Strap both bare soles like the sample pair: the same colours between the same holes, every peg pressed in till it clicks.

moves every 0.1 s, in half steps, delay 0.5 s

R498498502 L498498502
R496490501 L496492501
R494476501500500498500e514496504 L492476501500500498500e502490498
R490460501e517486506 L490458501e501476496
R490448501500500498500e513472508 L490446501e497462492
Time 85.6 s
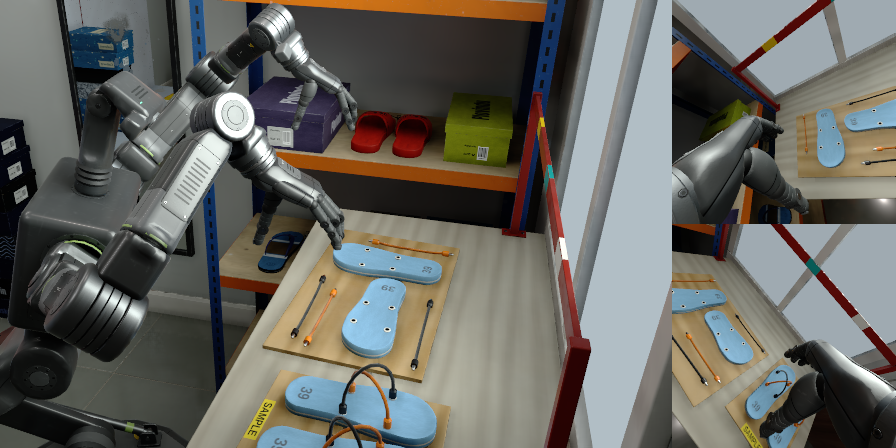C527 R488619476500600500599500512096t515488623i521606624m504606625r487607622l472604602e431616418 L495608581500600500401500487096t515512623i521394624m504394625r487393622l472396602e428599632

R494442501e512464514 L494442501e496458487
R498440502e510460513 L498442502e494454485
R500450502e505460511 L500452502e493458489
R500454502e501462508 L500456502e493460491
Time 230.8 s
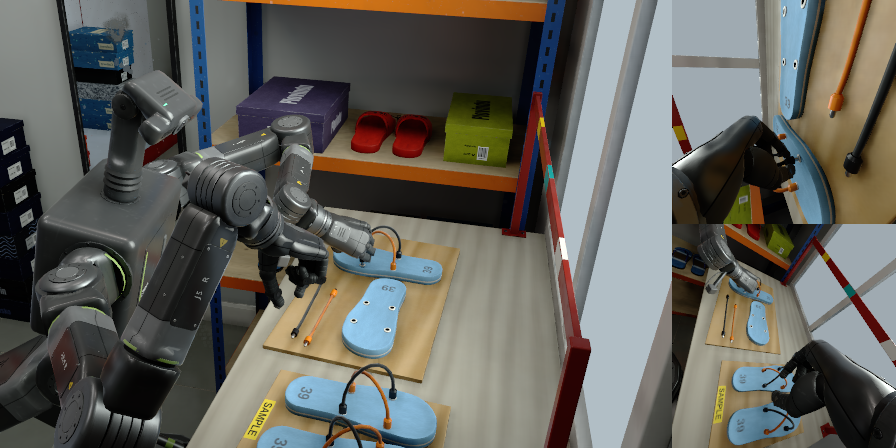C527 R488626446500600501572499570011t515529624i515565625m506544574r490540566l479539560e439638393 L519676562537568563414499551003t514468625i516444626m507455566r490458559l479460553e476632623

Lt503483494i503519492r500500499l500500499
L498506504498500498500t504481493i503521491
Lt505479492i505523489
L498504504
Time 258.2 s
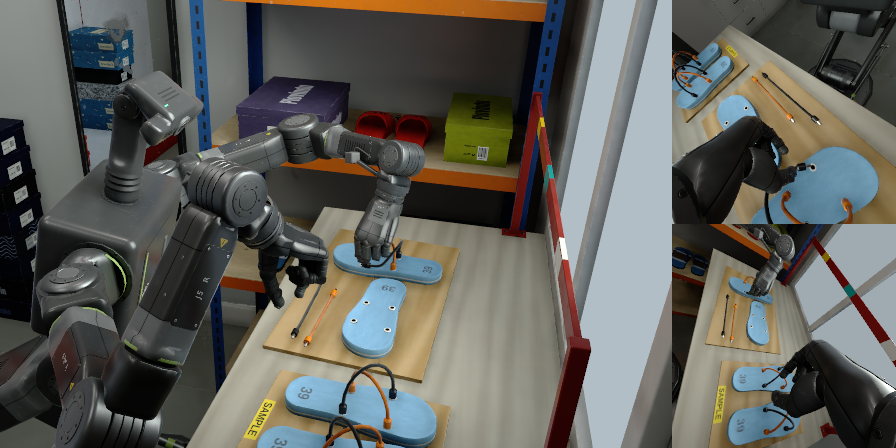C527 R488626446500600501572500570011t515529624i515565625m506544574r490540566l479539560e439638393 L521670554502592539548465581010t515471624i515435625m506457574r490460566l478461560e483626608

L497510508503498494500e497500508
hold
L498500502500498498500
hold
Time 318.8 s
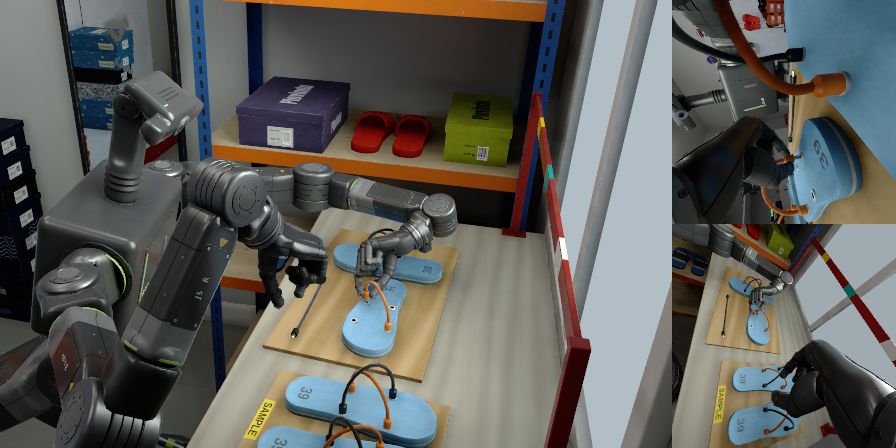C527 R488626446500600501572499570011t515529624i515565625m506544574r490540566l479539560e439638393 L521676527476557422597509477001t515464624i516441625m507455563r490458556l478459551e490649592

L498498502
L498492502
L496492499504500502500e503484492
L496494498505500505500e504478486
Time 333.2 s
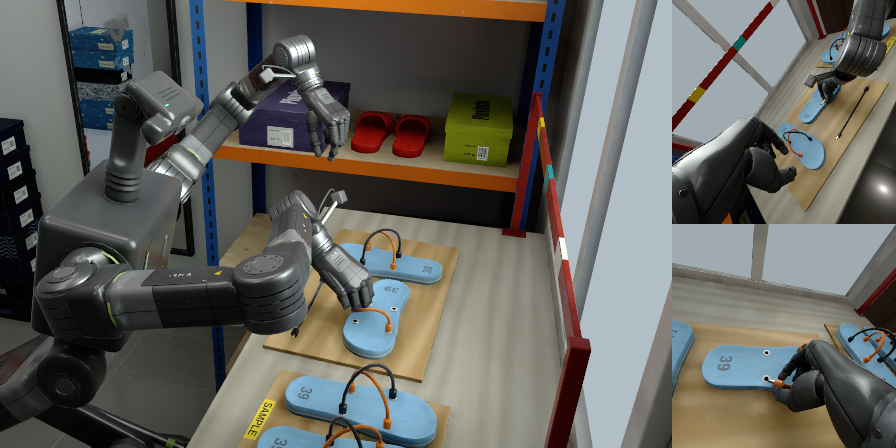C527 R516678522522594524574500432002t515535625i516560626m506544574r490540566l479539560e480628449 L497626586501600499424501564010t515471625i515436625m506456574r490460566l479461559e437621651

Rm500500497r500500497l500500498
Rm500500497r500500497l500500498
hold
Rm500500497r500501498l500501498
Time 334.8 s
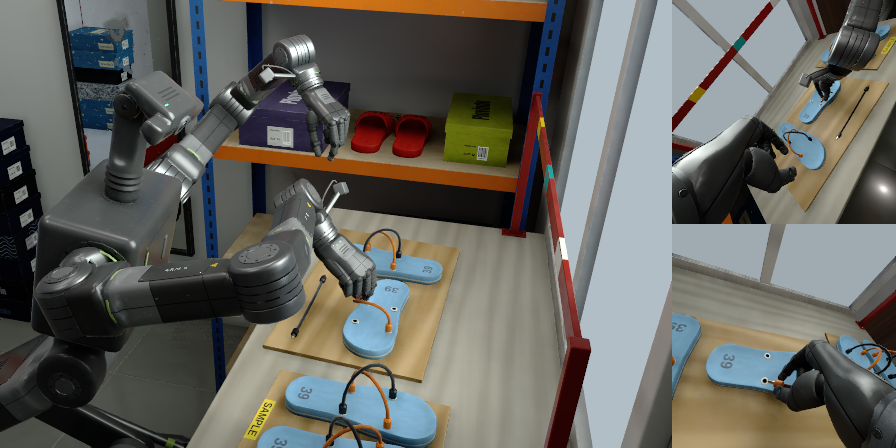C527 R517674522514597518581500441000t515537624i516559625m507545563r490543556l478542551e479623450 L496626586501600499424501564010t515471625i515436625m506456574r490460566l479461559e437621651

R501492506473474509500
R501494506473474509500
R503494506471474506500
R501494506471476504500
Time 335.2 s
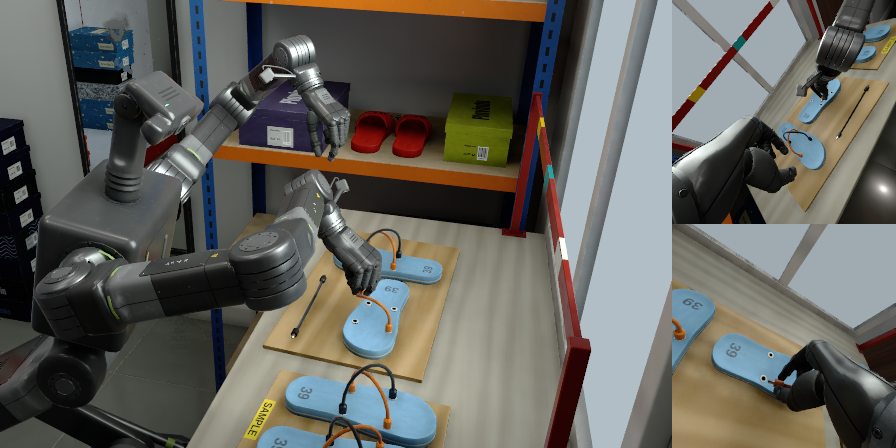C527 R517672522502600502590499456000t515537624i516559625m507545563r490543556l478542550e479621453 L497626586501600499424501564010t515471625i515436625m506456574r490460566l479461559e437621651

R501496508471476502500e495482540
R501498508471474502500
R501498508470474500500e500502532
R501500508470474498500e508524529
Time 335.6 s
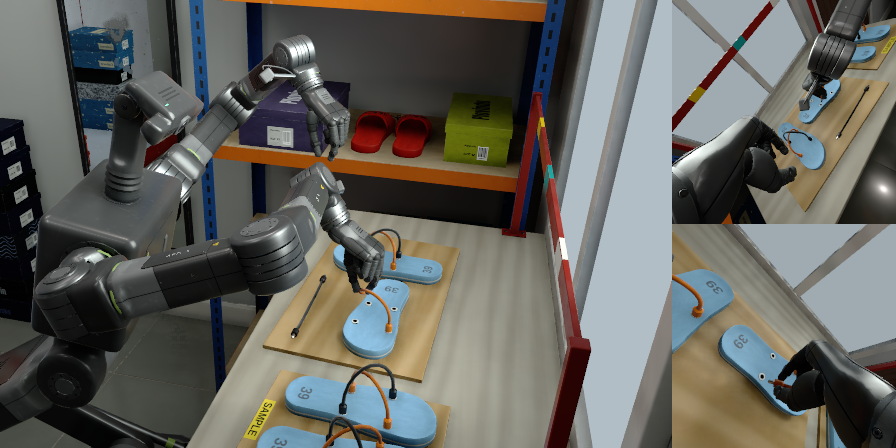C527 R517671523497598481597498475000t515537624i516559625m507545563r490543556l478542550e479618459 L497626586501600499424501564010t515471625i515436625m506456574r490460566l479461559e437621651

R501502506470476498500e511534524
R501502506470476496500
R501500506472476494500e503514523
R499500508471476492500e504518519
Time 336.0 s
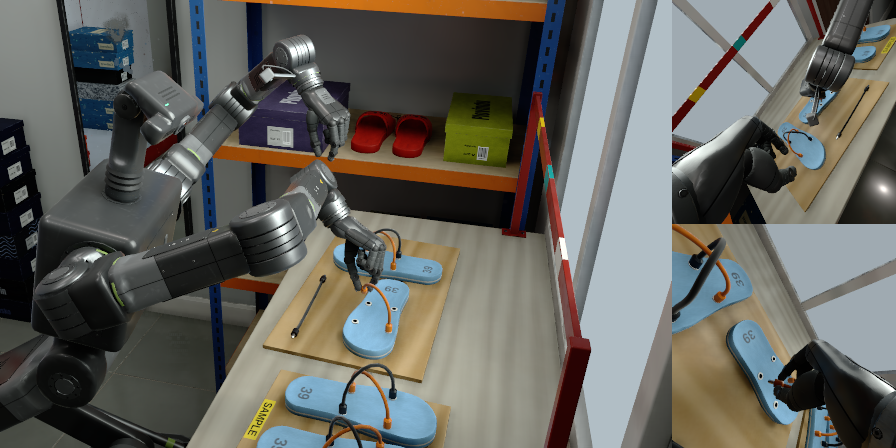C527 R518670524500592461600497493000t515537624i516559625m507545563r490543556l478542550e478615466 L496626586501600499424501564010t515471625i515436625m506456574r490460566l479461559e437621651

R497502506471476492500e506524517
R498502504471474492500e506526513
R499504504473476491500e507528509
R500506502475478489500e507530509
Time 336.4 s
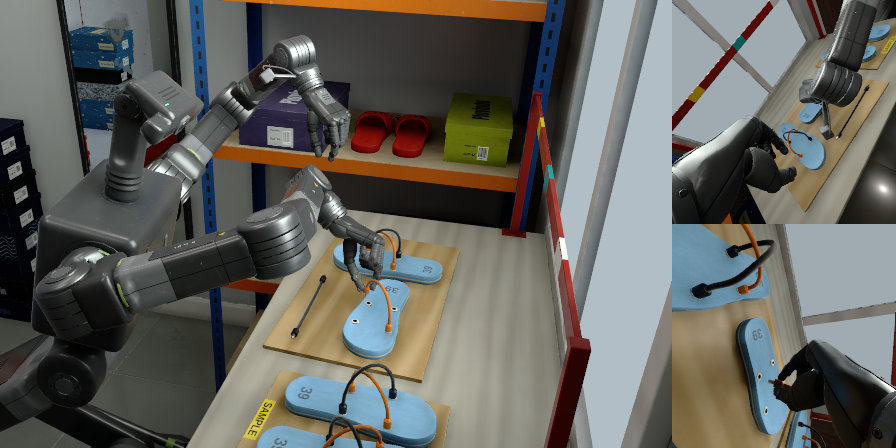C527 R520671525510581443599496512000t515537624i516559625m507545563r490543556l478542550e479619472 L497626586501600499424501564010t515471625i515436625m506456574r490460566l479461559e437621651

R498510502479482491500e505526505
R498510500487488492500e504522502
R496512498493494495500e504522502
R498512498e504522501
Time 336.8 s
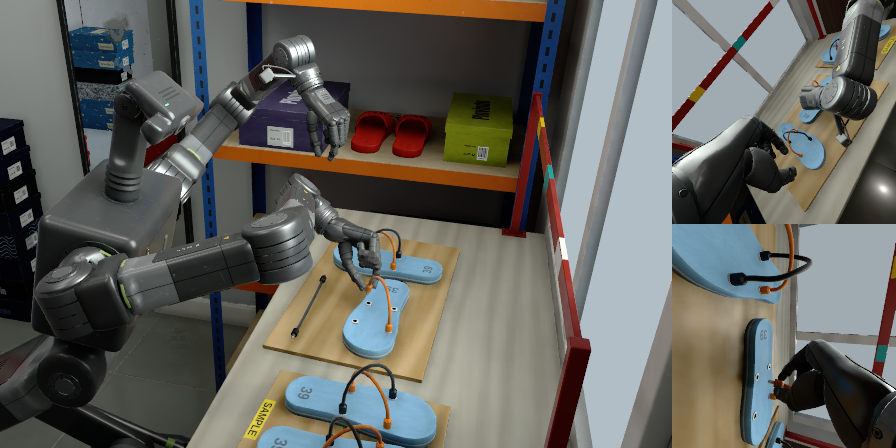C527 R520671526526567430595495530000t515537624i516559625m507545563r490543556l478542550e480624475 L497626586501600499424501564010t515471625i515436625m506456574r490460566l479461559e437621651

R498508498e504520501
hold
hold
R498498498
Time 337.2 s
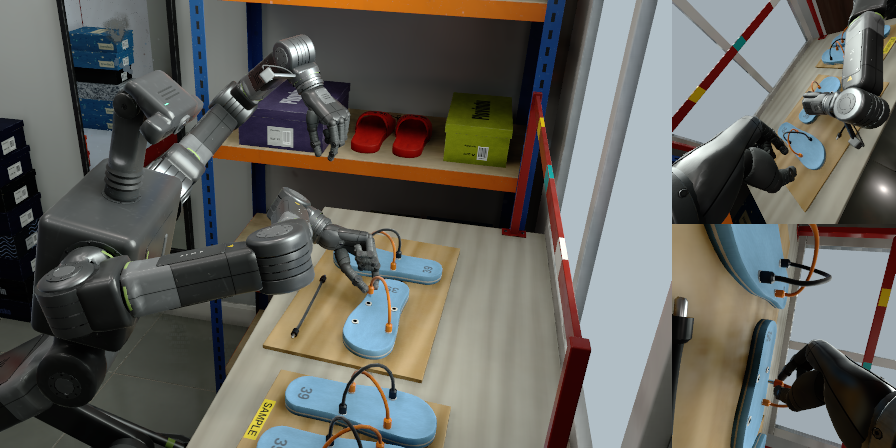C527 R521673527538555426591494542000t515537624i516559625m507545563r490543556l478542550e482629475 L496626586501600499424501564010t515471625i515436625m506456574r490460566l479461559e437621651

hold
hold
hold
R498502502495500495500
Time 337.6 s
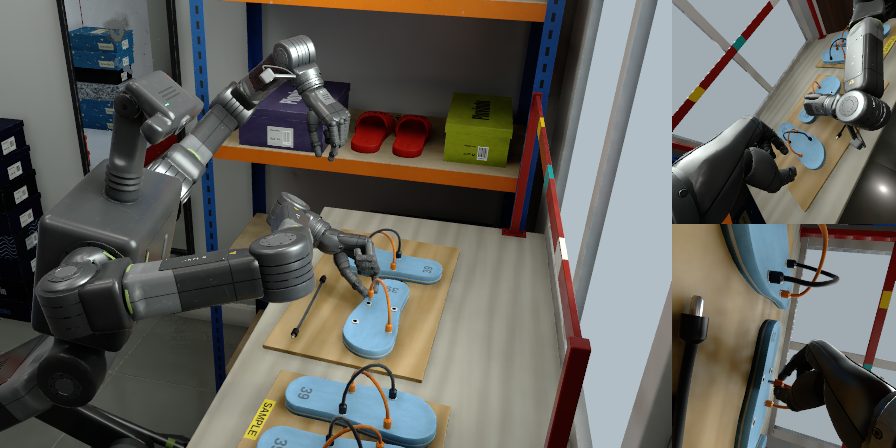C527 R521674527538555426591494542000t515537624i516559625m507545563r490543556l478542550e482632475 L497626586501600499424501564010t515471625i515436625m506456574r490460566l479461559e437621651

R496508503491500493500e500516516
R496508503493498495500e502526512
R498508500e503526504
R498508498e502522500
R499506496e502522502
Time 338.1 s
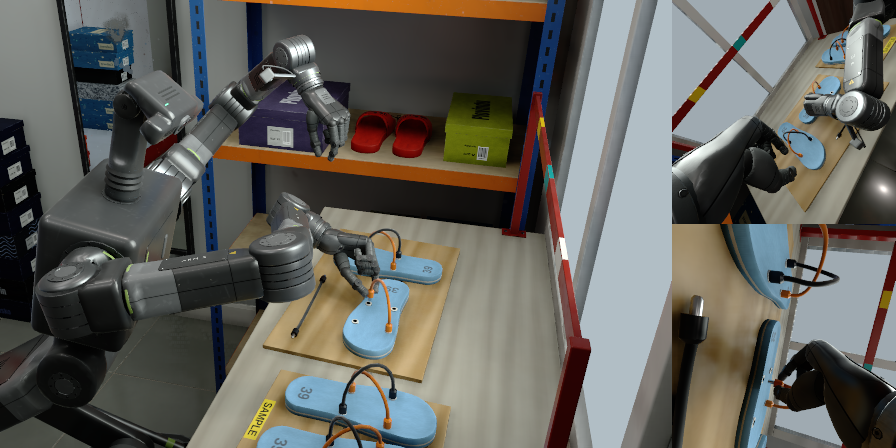C527 R521674527538554425591494542000t515537624i516559625m507545563r490543556l478542550e482632475 L497626586501600499424501564010t515471625i515436625m506456574r490460566l479461559e437621651

R498504498
R498504498
hold
hold
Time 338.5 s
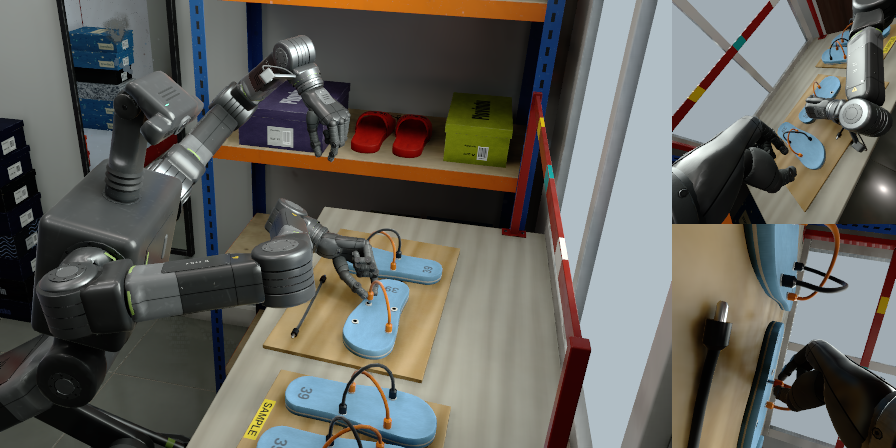C527 R521677527540550423590493543000t515537624i516559625m507545563r490543556l478542550e483636477 L497626586501600499424501564010t515471625i515436625m506456574r490460566l479461559e437621651

R498496498
R499492496t504511496
R501492494
R501494494500500502500
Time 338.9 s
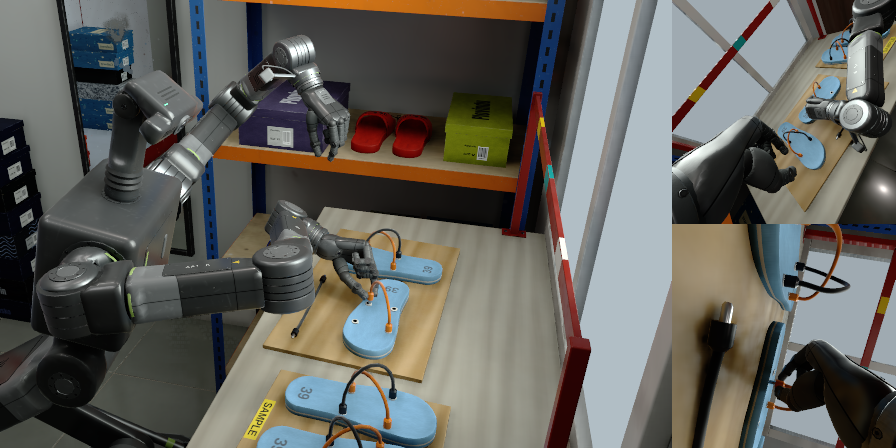C527 R521677528541550423590493543000t513537624i516559625m507545563r490543556l478542550e483639477 L496626586501600499424501564010t515471625i515436625m506456574r490460566l479461559e437621651

R501498496
R498502498
R498504498
R498506498e502516502
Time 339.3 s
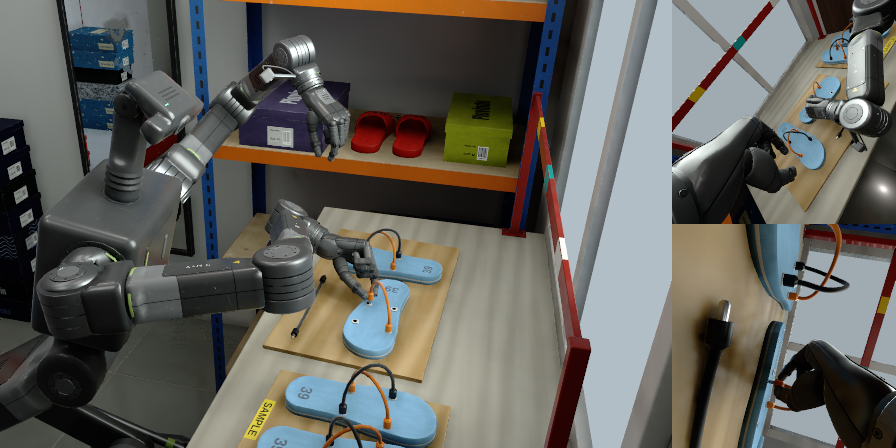C527 R521676527540550423590493543000t514537624i516558625m507545563r490543556l478542550e483639476 L497626586501600499424501564010t515471625i515436625m506456574r490460566l479461559e437621651

Re502518502
R498504498
hold
hold
